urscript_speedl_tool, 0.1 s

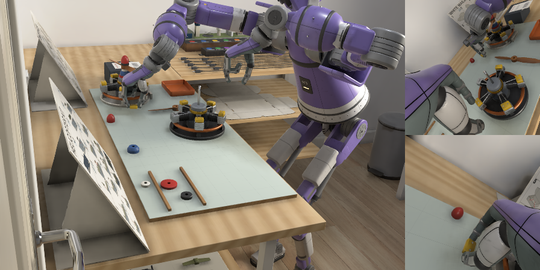R -200 620 1535, -1 100 0, -99 -1 -14, 10, tips 15 29 124, 15 65 125, 7 43 71, -10 40 63. L 129 461 1387, 0 100 0, 98 0 -20, 18, tips 15 -25 125, 15 -70 126, 6 -44 74, -10 -40 66. Base. Camera 675, 2 43 90, 100 -6 0

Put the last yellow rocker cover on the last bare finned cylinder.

speedl(in_tool([0.100, -0.075, -0.063, -0.02, 0.01, -1.23]), a=5) # right
rq_move(255) # right
set_thumb([0.000, 0.000, 0.000]) # right
set_index([0.000, 0.000, 0.000]) # right
set_middle([0.000, 0.000, 0.000]) # right
set_ring([0.000, 0.000, 0.000]) # right
speedl(in_tool([0.000, 0.000, 0.000, 0.00, 0.00, 0.00]), a=5) # left
rq_move(209) # left
set_thumb([0.000, 0.000, 0.000]) # left
set_index([0.000, 0.000, 0.000]) # left
set_middle([0.000, 0.000, 0.000]) # left
set_ring([0.000, 0.000, 0.000]) # left
set_base([0.000, 0.000, 0.00])
